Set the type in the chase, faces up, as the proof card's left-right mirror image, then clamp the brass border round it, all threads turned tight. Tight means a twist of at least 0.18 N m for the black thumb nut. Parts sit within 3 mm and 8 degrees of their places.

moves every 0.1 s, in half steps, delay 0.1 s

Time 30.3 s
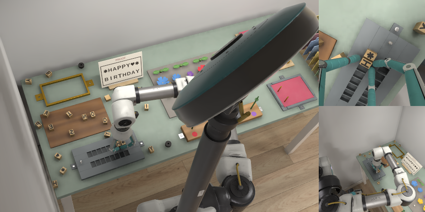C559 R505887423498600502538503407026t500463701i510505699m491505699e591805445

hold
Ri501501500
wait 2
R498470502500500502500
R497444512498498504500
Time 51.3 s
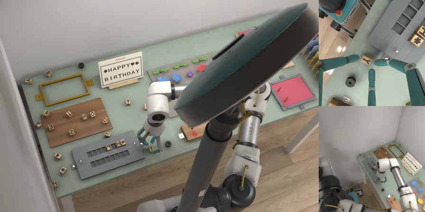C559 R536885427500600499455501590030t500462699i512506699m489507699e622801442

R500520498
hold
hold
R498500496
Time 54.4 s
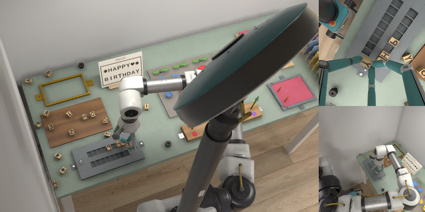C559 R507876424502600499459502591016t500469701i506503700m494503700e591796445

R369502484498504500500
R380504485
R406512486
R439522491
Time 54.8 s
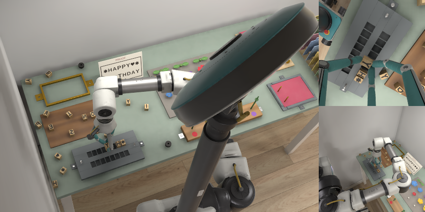C559 R487877422502600497460503592016t500469701i506503700m494503700e572797442

R469524495
R490518497
hold
hold
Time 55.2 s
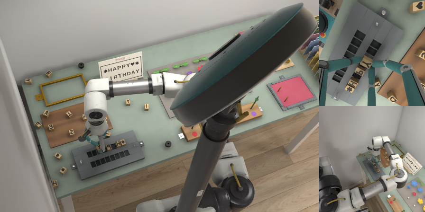C559 R483880422502600498460503592016t500469701i506503700m494503700e569799441

hold
R500506498500502504500
R500514498501502506500
R500520498
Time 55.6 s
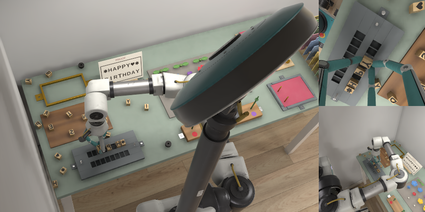C559 R483881422500600498461502592016t500469701i506503700m494503700e570800442

R500520498
R498518498
R498516496
R500514498
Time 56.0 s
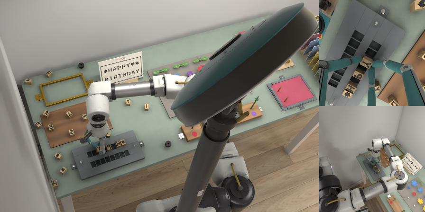C559 R483885422499600498461501592016t500469701i506503700m494503700e570802442

R500512498
R500508498
hold
hold
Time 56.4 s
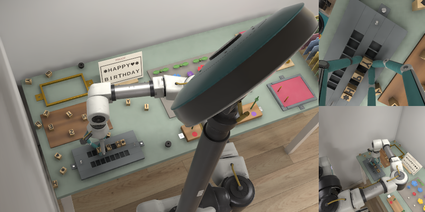C559 R483886422499600498461502592016t500469701i506503700m494503700e570803442

hold
Rt500495500i503502499m498501499
Ri502501499
Rt500495500i503502500
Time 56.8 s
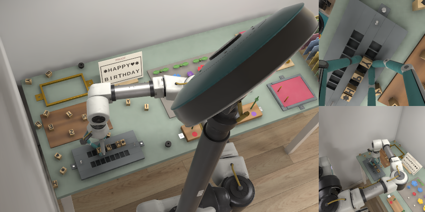C559 R483887422499600498461502592021t500466701i508504699m493503699e570803442

Rt500496500i503502501m496502501
Rt500497499i503502501m496503501
hold
Rt500500499i501501500
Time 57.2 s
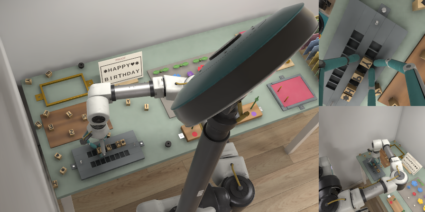C559 R483886422499600498461501592029t500462699i511506700m489506700e570803442

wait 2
R498478496500508500500
R491460495500518500500
R477450490500544498500
R462456484500568498500
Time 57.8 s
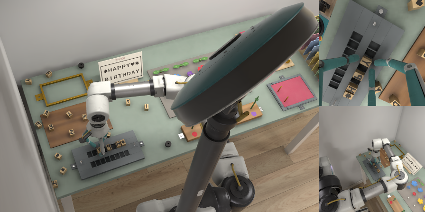C559 R482882422499600498469502595029t500462699i511506700m489506700e569801442

R451470479500586498500
R447480478502596498500
R449488477502600498500
R451492479500602498500
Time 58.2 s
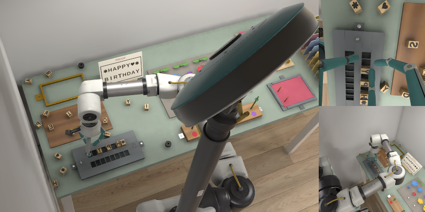C559 R474878419499600499520502598029t500462699i511506700m489506700e561798439

R452494481500602498500
R454496483500602498500e457490479
R456498483502600500500
R456498481502600500500
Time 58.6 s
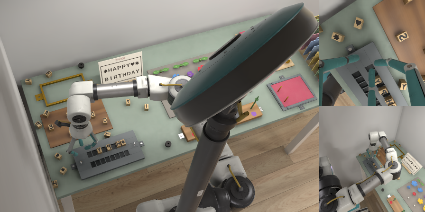C559 R467878416500600499570501572029t500462699i511506700m489506700e554797435

R454498481502602500500
R454498481502602500500
R451500479502602500500
R449500479502602500500
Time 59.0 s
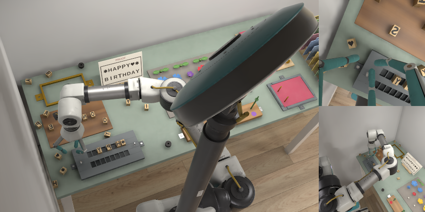C559 R459877414500600500597500523029t500462699i511506700m489506700e546796431

R445502478500600500500
R443504478500598500500
R449510477500580500500
R458516483502560500500
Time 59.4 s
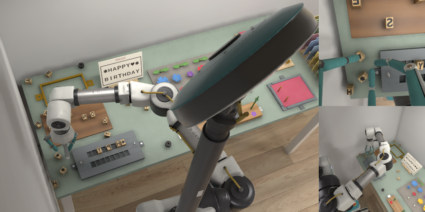C559 R450878411500600500595500469029t500462699i511506700m489506700e538796426

R475516489502536500500
hold
hold
R500498498
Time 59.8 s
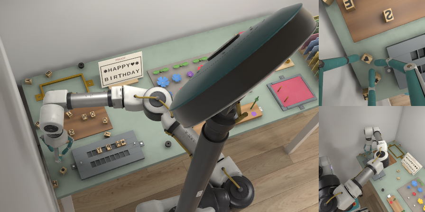C559 R447881410500600500589500454029t500462699i511506700m489506700e535797423

hold
hold
R502510496
R502522496
R502532496498498502500
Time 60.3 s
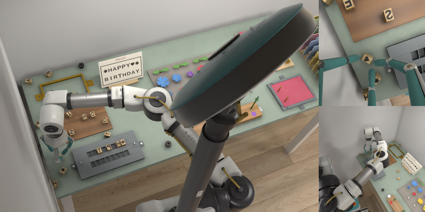C559 R447882409500600500589500454029t500462699i511506700m489506700e535798423

R502532498
R502528498
R502520498500500500500
hold
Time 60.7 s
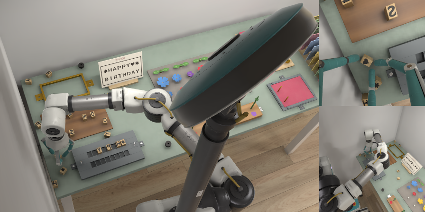C559 R447887409499600499589500455029t500462699i511506700m489506700e535801424

R500504498
hold
hold
hold
hold
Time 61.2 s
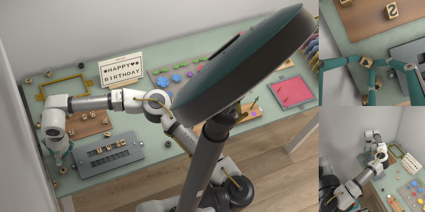C559 R447888409500600500589500455029t500462699i511506700m489506700e535801423

hold
R502498498
R502498500
hold
R502498500
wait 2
Rt500502501i497499500m503499500
hold
Rt500503501i497498500m503498500
Rt500504500i497498500m503498500
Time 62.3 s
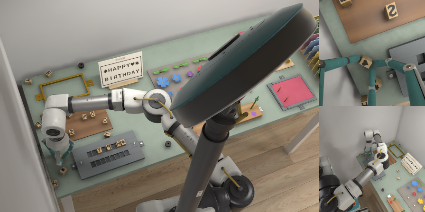C559 R447888409500600500589500455025t500464700i509505700m491505700e535801424

Rt500505500m503498500
Rt500505500i498499500
Rt500504500
Rt500505500
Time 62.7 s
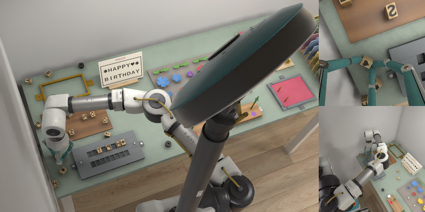C559 R447888409500600500589500455017t500470701i506504700m494504700e535801424

Ri498498499m501498499
Rm502497499
Ri497496498
Rm502495498
Ri497495498m503495498
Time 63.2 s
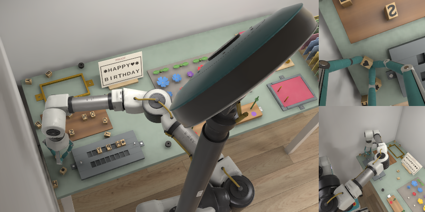C559 R447888409500600500589500455016t500470701i506503699m494503699e535801424

hold
R502484498500504500500
R506458499500508500500
R530438501502522500500
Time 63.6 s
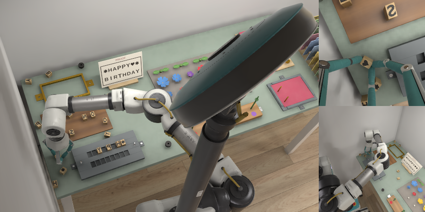C559 R448886409500600500589500454016t500469701i506503699m494503699e535800424

R567430507502544500500
R604444511502566502500
R627464516502580502500
R634484515500580502500
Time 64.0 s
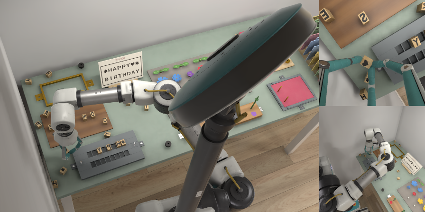C559 R461876411499600501570502429016t500469701i506503699m494502699e548792432

R630498514500572500500
R606508510500556500500
R571522504500536498500e557494522
R536526500e527504511
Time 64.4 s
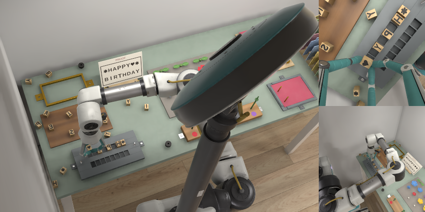C559 R479877413498600502542503409016t500469701i506503699m494502699e564789439

R512520499500506498500
hold
hold
R500498498
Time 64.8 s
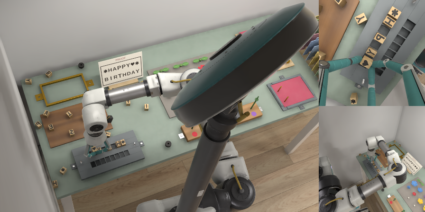C559 R481880413499600502540502408016t500469701i506503699m494502699e565789439

R500498498
R500500498
R500508498504500502500
R500516496508500503500
R500520496
R500520496
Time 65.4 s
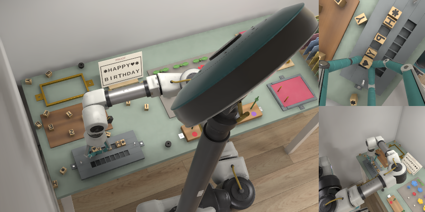C559 R481882413498600504540505408016t500469701i506503699m494502699e564789439

R500518496
R500516498
R500514496
R500512498
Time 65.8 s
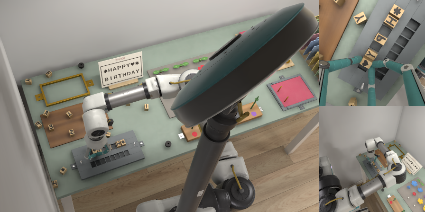C559 R481885413497600506540506408016t500469701i506503699m494502699e564791439

R498508498
R498504498
hold
hold
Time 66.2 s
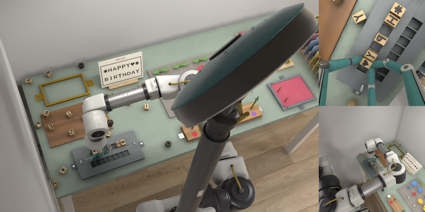C559 R481886413497600506540506408016t500469701i506503699m494502699e564792439

hold
R500498498
Rt500495500i502501499m498501499
hold
Rt500495500
Rt500497500i504503501m496503501
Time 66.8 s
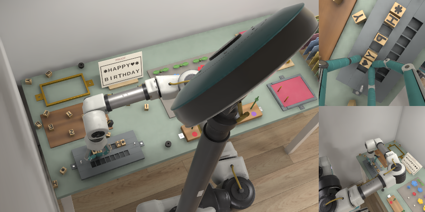C559 R481886413497600506540506408021t500465701i507503698m493503698e564792439

Rt500498499i504503501m496503501
Rt500498499
Rt500499499
Rt500500499
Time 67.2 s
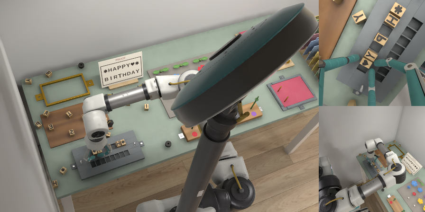C559 R481886413497600506540506408029t500462700i511506699m489506699e564792439

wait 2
R491474493500508500500
R480450484498518502500
R450442465497542506500
R422454446493566511500
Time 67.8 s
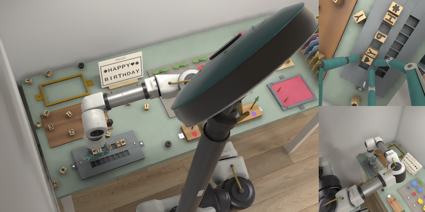C559 R478881412497600505531506405029t500462699i511506699m489506699e562789438

R402474434489586511500
R394486431487596513500
R394496429485598512500
R398502431487592511500
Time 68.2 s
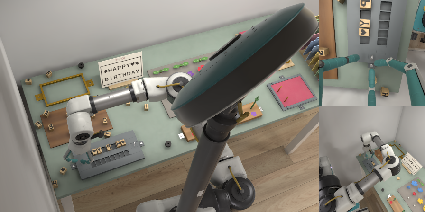C559 R462878401492600502481500402029t500462699i511506699m489506699e549789432

R413512441489572509500
R435518455493550507500
R461516474494528505500
R482510486
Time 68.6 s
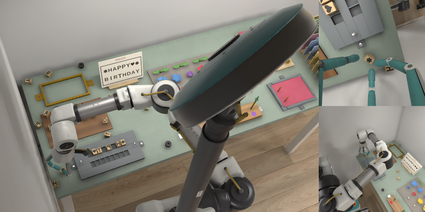C559 R449880393488599500450494414029t500462699i511506699m489506699e539791426

hold
hold
hold
hold
R502510500500496500500
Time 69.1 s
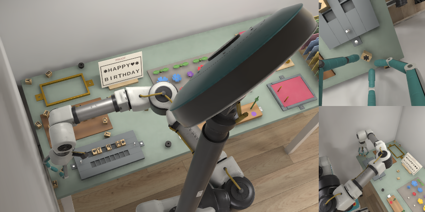C559 R449881393487599499448493415029t500462699i511506699m489506699e539792426

R502524500500494500500
R502532500
R502532500
R502526498
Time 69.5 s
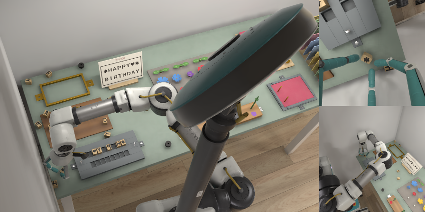C559 R449884393488599499450493414029t500462699i511506699m489506699e539795426

R500520498
R500512498
hold
hold
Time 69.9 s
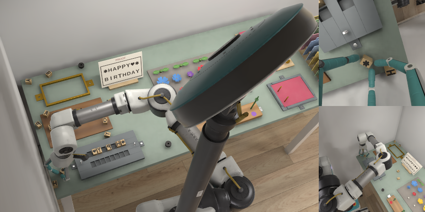C559 R449888393487599499450493414029t500462699i511506699m489506699e539796426

hold
Rt500504501i498499501m502499501
Rt500502501
Rt500503501i498499501m503499501
Rt500504500i496498500m504498500
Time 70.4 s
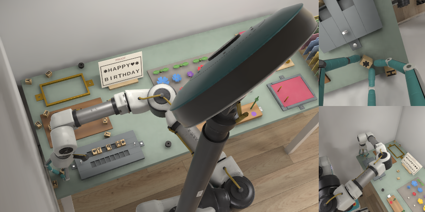C559 R449888393487599499450493414025t500464700i510505700m490505700e539796426

Rt500505500
Rt500505500
Rt500505500
Rt500505500i498499499m502499499
